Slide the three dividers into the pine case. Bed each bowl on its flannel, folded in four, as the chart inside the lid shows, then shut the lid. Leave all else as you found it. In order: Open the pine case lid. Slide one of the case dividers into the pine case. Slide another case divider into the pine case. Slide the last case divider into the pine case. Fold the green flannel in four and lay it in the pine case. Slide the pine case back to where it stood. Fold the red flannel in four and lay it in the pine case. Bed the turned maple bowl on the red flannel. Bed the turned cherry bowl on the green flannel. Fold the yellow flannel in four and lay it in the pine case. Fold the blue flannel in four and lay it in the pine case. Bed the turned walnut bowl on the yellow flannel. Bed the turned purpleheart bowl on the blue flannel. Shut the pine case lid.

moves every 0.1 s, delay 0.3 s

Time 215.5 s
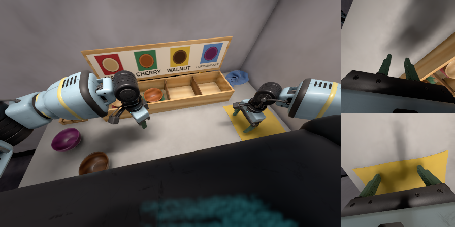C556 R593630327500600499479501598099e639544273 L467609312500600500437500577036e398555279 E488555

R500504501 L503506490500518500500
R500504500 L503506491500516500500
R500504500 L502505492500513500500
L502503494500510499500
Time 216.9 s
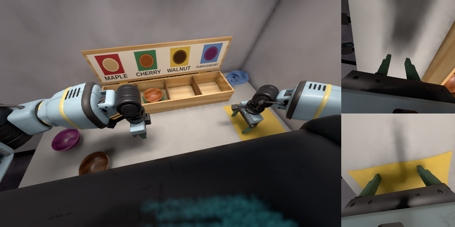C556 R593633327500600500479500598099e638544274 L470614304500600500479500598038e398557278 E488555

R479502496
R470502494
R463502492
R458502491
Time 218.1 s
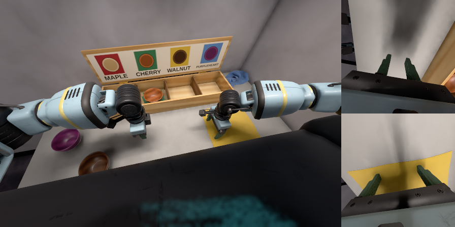C556 R553633319500600500480500598099e622547295 L470614304500600500479500598038e398557278 E488555

R460502491
R464502492
R470502493e471504513
R477502495
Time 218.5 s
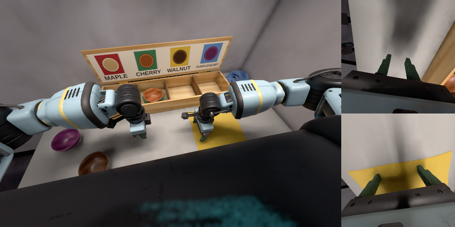C556 R534633315500600500480500598099e608551306 L470614304500600500479500598038e398557278 E488555

R484502496
R490502497
R495502498
hold
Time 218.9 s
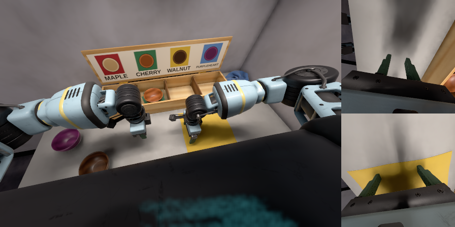C556 R522633312500600500480500598099e596553312 L470614304500600500479500598038e398557278 E488555

hold
hold
R504495500500500500493 L508502501
R510488502500500500490 L517505502
R521483505499500500484 L527507503e525503513
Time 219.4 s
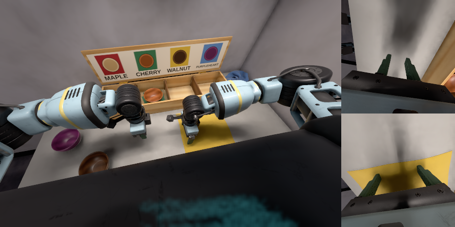C556 R520633312500600500480500598099e594553312 L470614304500600500479500598038e397557278 E488555

R532483506499500500479 L535508504e532503515
R538487507 L539509505
R541492508500500499489 L539509505
R542496509 L538509505
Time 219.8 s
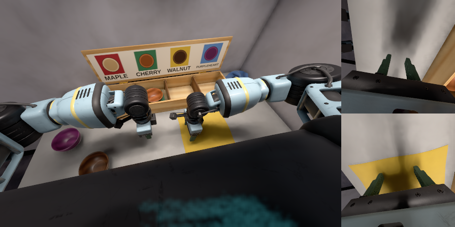C556 R525629313500600500480500598079e599550311 L477616304500600500479500598038e404558281 E488555

R542498509500500500491 L538508505
R542500508e530492475 L538508505
R543501508500500500490 L538508506
R542502509 L538509506
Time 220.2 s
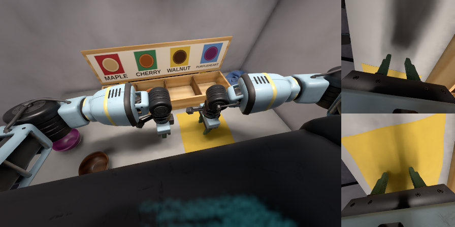C556 R543625317500600500480500598057e615546302 L493620307500600500479500598038e420561286 E488555

R540504508 L537510505
R532506506 L529510504e530501499
R523507504 L520507503
R511504502 L509504502
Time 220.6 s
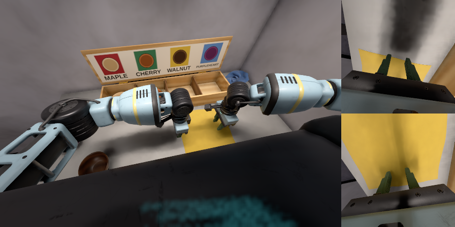C556 R561625320500600500480500598038e628544290 L510623310500600500479500598038e437563289 E488555

hold
L500500500
R500500500
R501502500 L500501501
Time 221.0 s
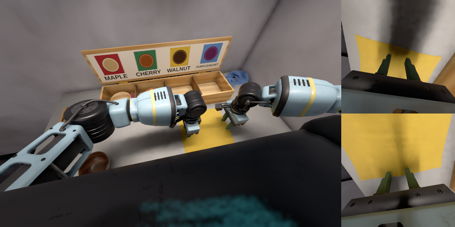C556 R572627323500600500479500598038e632544284 L519627311500600500479500598038e447564288 E488555

R503508498 L498509503
R505514496 L496516504
R503514497 L497516503
R501511499 L499512502
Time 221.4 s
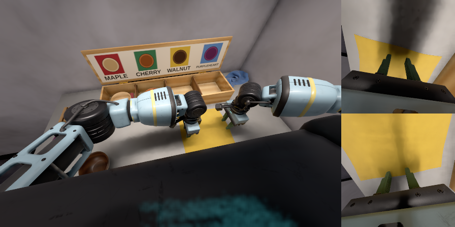C556 R572627323500600500480500598038e633544284 L520627312500600500479500598038e447564288 E488555

R500507500 L500507500
hold
hold
R500502500499500500490 L500501500500500500490
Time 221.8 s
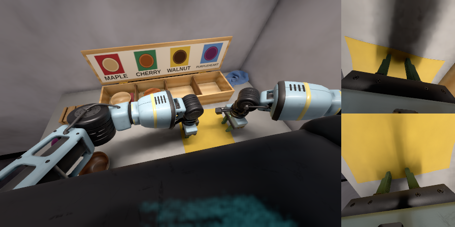C556 R573633322500600500480500598038e632546284 L518633313500600500479500598038e447567287 E488555

R500502500499500500490 L500501500500500500490
R501502500500500500490 L500501500499500500490
R501502499 L500501500499500500490
R501502499499500500497
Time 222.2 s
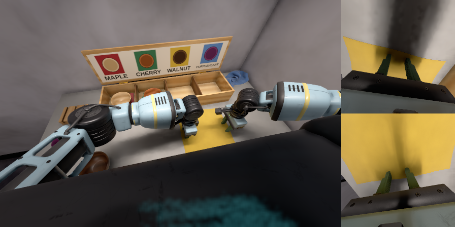C556 R573633322500600500480500598033e632546284 L518634313500600500479500598036e447568287 E488555

L500501499500500500504
hold
L500501500
R501502500500500500490 L500501500500500500490
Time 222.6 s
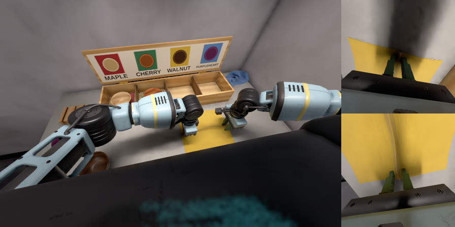C556 R573633322500600500480500598020e632546284 L518634313500600500479500598019e447568287 E488555

R501502500500500500490 L500501500500500500490
R500502499500500499495 L500501500500500500491
R500502499500500499495 L500501500500500500494
R501502499499500500500
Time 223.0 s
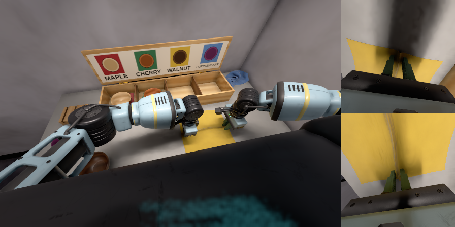C556 R573633322500600500479500598010e633546284 L518634313500600500479500598017e447568287 E488555

L500501500499500500495
hold
hold
hold
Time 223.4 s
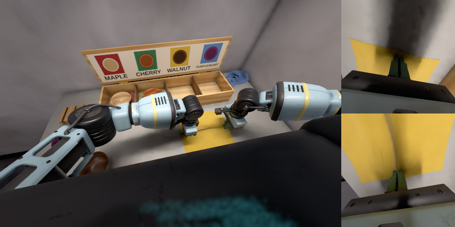C556 R573633322500600500479500598003e632546284 L518634313500600501479500598004e447568287 E488555

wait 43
R500496500 L500496500
R500490500 L500490500
R500482500 L500482500
R500476500 L499476500
R500473500 L499472500
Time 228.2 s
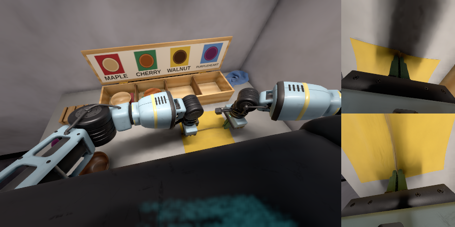C556 R573633322500600500479500598003e632546284 L518633313500600500479500598003e447567287 E488555

R500471501 L500470500
R499469501e503489496 L500469500e498481505
R498469502e502488498 L498469500
R496471503 L496471502
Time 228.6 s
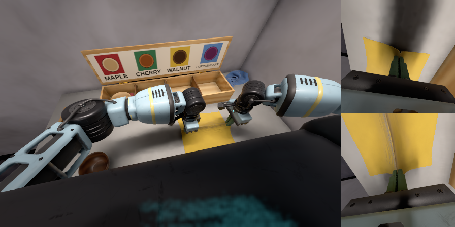C556 R573623322500600500479500598003e634543281 L518623313500600500479500598003e446563289 E488555

R494473505 L494473504
R489476509 L489477507
R484482513 L484482511
R479489517 L479489516
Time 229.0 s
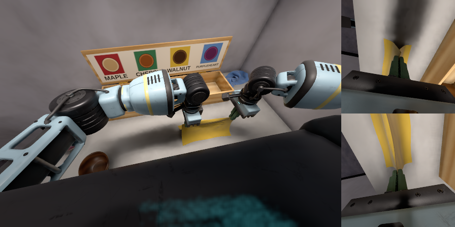C556 R572609322500600500479500598003e635539280 L518610313500600500479500598003e444556291 E488555

R475493520 L475493520
R472497522 L472497522
R471500522 L471500522
R472501521 L472501521
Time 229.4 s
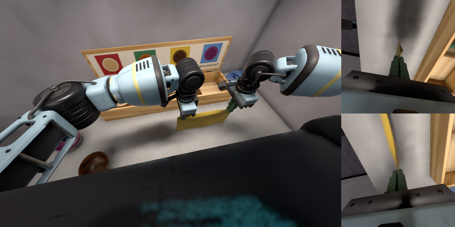C556 R566601328500600500479500598003e630536287 L511601318500600500479500598003e439551292 E488555

R475501520e476496521 L475501520
R480502517 L480502516
R485502513 L485503513
R491503508 L491503509501500501500
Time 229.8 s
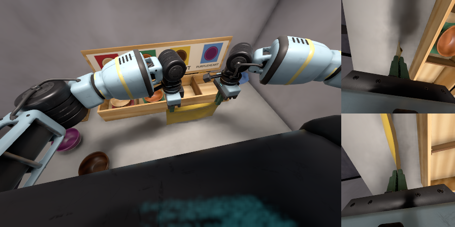C556 R553600337500600499479501598003e619535299 L499601327501600499479501598003e431551291 E488555

R496503505 L496503505
R499503503 L499503502
R500503501
L500501500
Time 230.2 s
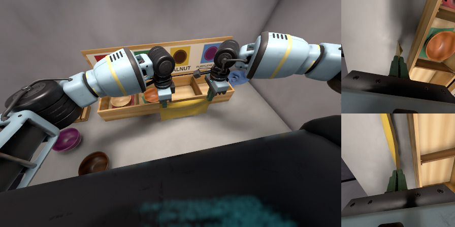C556 R546601343500600499479501598003e612535304 L492602332500600500479500598003e428551290 E488555

hold
hold
hold
hold
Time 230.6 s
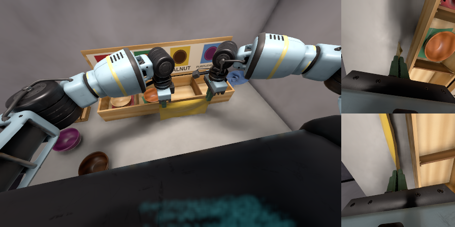C556 R546602343500600500479500598003e611535305 L491602333500600500479500598003e428551290 E488555

hold
hold
hold
hold
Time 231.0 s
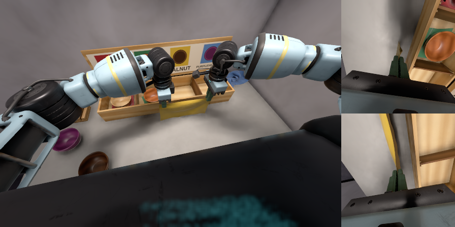C556 R546602343500600500479500598003e611535305 L491602333500600500479500598003e428551290 E488555

hold
hold
hold
R500502497 L500502498e498498499
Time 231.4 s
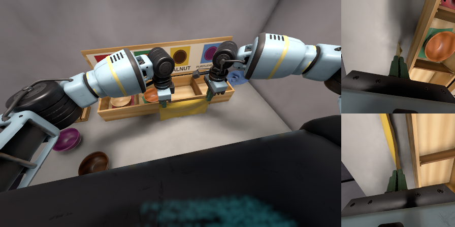C556 R546602343500600500479500598003e611535305 L491602333500600500479500598003e428551290 E488555

R501504494 L501505494e497500499
R502508489502500500500 L502508489501500500500e495504498
R504512483504500501500 L503512483503500500500e492507497
R505514477506500501500 L505514477505500501500
R506517473507500501500 L505518472507500501500
R506522470508500502500 L505522469508500502500
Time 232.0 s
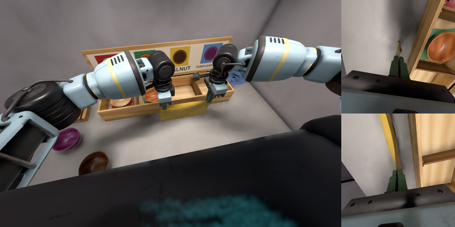C556 R546604341500600501479499598003e613536304 L492605331500600501479499598003e427552290 E488555

R506526468508500502500 L506525468508500502500
R506528467508500502500 L507527468508500502500
R506528468509500502500 L506528469509500501500
R506526471509500502500 L506526471509500501500
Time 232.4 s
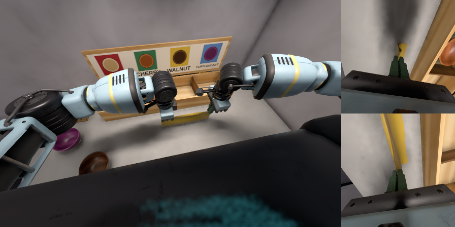C556 R549612330498599511479488597003e621540298 L494613319498599511480489597003e423557289 E488555

R505523475509500502500 L505523474508500502500
R504518480508500501500 L504518479508500502500
R503513485506500501500 L503513485507500501500
R502508491504500501500 L502509491
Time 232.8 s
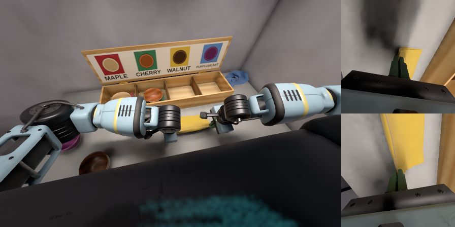C556 R551624316495597524480475595003e627547291 L497625306495597525480475595003e424564287 E488555

R502505495 L501506495e503501501
R501503498e499499502 L500503497
hold
hold
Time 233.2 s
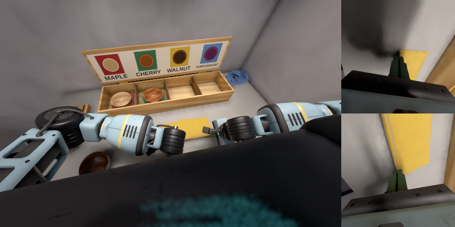C556 R553631309493594533481466592003e629551287 L498631299493594533480466592003e427569286 E488555

hold
R501499498499500500517 L500499498500500500518
R501498496498500499521 L501498496499500500522
R501495494494500498500 L501494494494500499500
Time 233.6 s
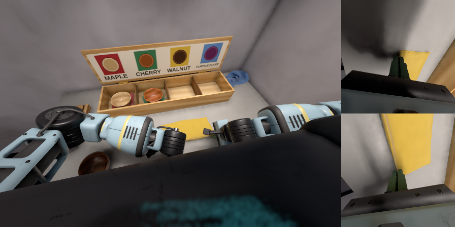C556 R553631308493594534481466592003e629551287 L499631298493594533481466592003e427568286 E488555

R501491493489500498508 L502490493489500498510
R501485495486500497500 L501485495486500498500
R501482497485500497500 L500483498485500497500
R500487499490500498500 L500488500490500498500
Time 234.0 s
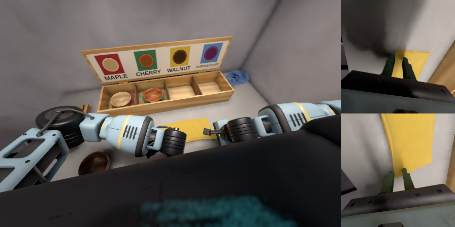C556 R553630306494595529480470593024e629550288 L499630296494595529480470593025e426568286 E488555

hold
hold
hold
R498499501499496500500 L491496499499498500500
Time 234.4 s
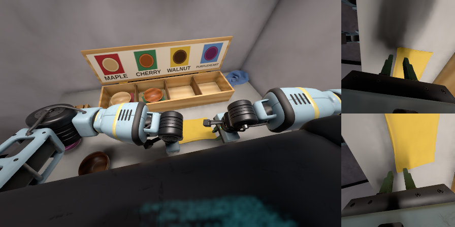C556 R554623305498599511480489597028e628545289 L499624295498599511479489597028e424566286 E488555

R495498502498492500505 L481491499497496499500
R491497503497489499500 L471486499495495498500
R489496503496485498507 L464484498494493498503
R488495504495483498500 L461485496494491499500e461490488
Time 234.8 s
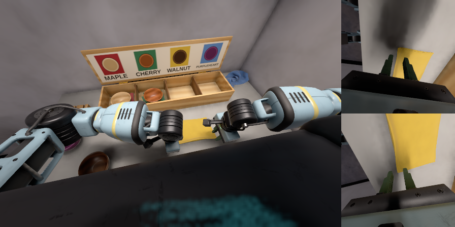C556 R553623305498600510477490597028e628545290 L498623294498599510478490597028e423566286 E488555

R489495504495484498500 L461487494495489499500e462490485
R489496503497484499500 L461490493496487499500
R489498501498483499504e489496511 L461494492497486499500
R489499500499483499500e488497511 L461495491498485499500
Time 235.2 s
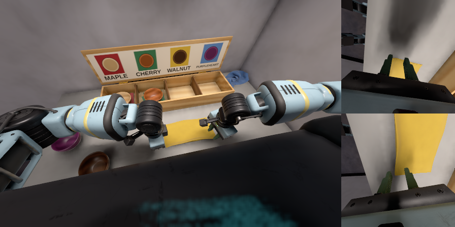C556 R549622306499600504457496590035e623544295 L483617293500600502468498595031e408563281 E488555

R488499500500483500500e488497510 L462495491498485499500
R488500500500483500500e487498510 L462495490497485499500
R488500500500483500504 L461495490497485499500
R488500500499483500500 L462496491498485499500
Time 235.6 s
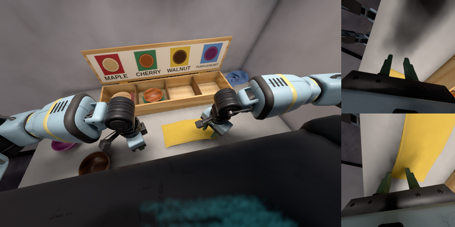C556 R544621307500600500436500577039e618543300 L466613290502600498449503586031e391561272 E488555

R488500500500483500500 L463497491498485499500
R488500500500483500500 L466499491498486499500
R489501500500483500504 L468500491499485498500
R489501500500483501500 L469501490499485498500
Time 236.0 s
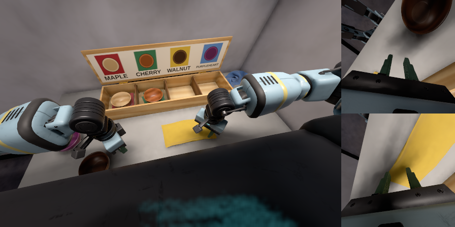C556 R539620307500600500418501557043e612542304 L449611285505600495430507571031e376558257 E488555

R489501499500483501500 L469502490499485498500
R490501499500483500500e488497507 L470502490499485498500
R490502500500483500503e488497507 L470502491499485498500
R491503500500483500500e489499506 L470502491499485499500
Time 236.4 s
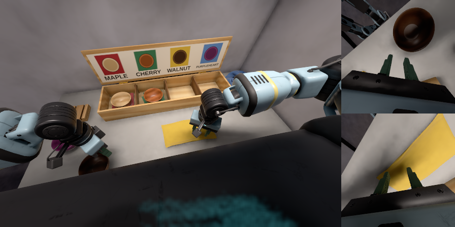C556 R534621307500600500406500533047e607542307 L435611281509599495416510554031e366555240 E488555

R491503499500483500500 L470502491499485499500
R491503499500483500500 L470502491499485498500
R491503500500484500500 L471502491499486498500
R493502500500487500500 L476501493499489498500
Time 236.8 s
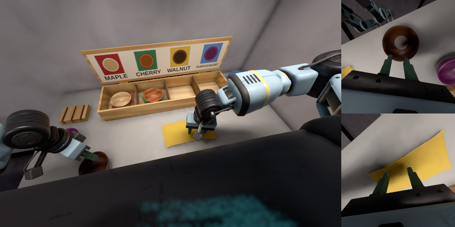C556 R530621307500600500400500508050e603541310 L421612276513599496407513533031e360551224 E488555

R496501500500490500503 L484501495499492499500
R498501500 L492501497
L498500499500498500500
hold
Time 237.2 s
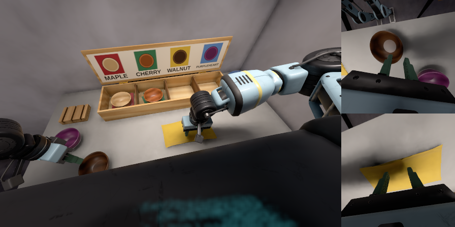C556 R526623306500600500401500484050e598542312 L409612272517599498402517513031e358546210 E488555

L500500500500500500500
hold
hold
R502521494
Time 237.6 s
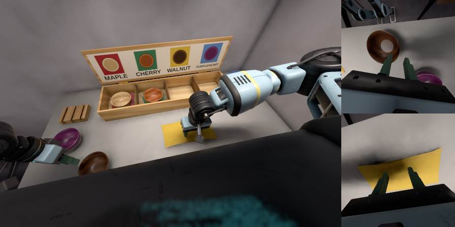C556 R525623306500600500402500480053e598542312 L407612271517599499402517509031e358545207 E488555

R504538489
R503528492499499500500
R501508498
R501502500500500500500
hold
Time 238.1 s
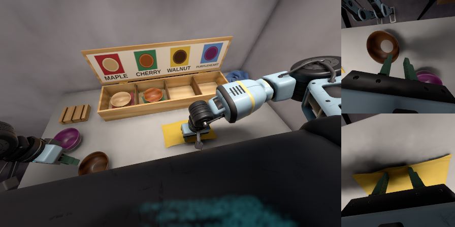C556 R526633303500600500402500480053e597547312 L407613271517599498402517509031e358545207 E488555

R500502500500500500490
R500502500500500500490
R501502500500500500490
R501502500500500499496
